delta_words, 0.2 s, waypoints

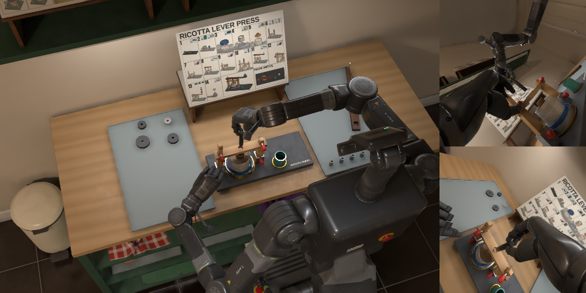R 94 1453 928, 1 100 -1, -74 1 67, 6, tips 15 35 124, 25 57 126, 6 57 125, -10 43 56, -22 42 51. L 18 1541 820, 38 36 85, -47 87 -15, 16, tips 15 -25 124, 15 -69 126, 7 -44 74, -10 -40 66, -22 -39 59. Base. Camera 1708, 1 86 51, 100 -1 0

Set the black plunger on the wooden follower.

R left 1 down 9 tipaway 0 close 6t504520493i497488495m500492496r500499500l501500500 L right 1 tipaway 0 close 1t500500500i499500500m500500500r500500500l500500500 B500500500
